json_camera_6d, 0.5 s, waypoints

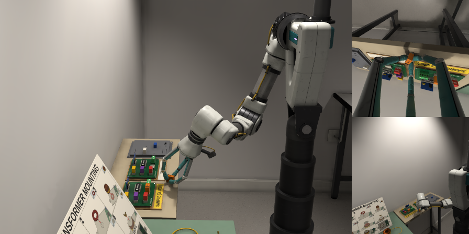R -20 223 1540, -43 73 53, -52 28 -81, 13, tips 0 -15 200, 9 7 198, -9 8 199. Base. Camera 1537, 0 -95 -33
{"arm": {"position": [-0.020, 0.223, 1.540], "rotation": [0.738, 0.620, -0.266, -0.524, 0.277, -0.806], "gripper": 0.013, "thumb": [0.000, -0.015, 0.200], "index": [0.009, 0.007, 0.198], "middle": [-0.009, 0.008, 0.199]}, "base": [0.000, 0.000, 0.000]}

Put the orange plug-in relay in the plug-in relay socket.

{"arm": {"position": [-0.020, 0.223, 1.540], "rotation": [0.738, 0.620, -0.266, -0.524, 0.277, -0.806], "gripper": 0.029, "thumb": [0.000, 0.014, 0.187], "index": [-0.021, -0.013, 0.182], "middle": [0.021, -0.012, 0.182]}, "base": [0.000, 0.000, 0.000]}
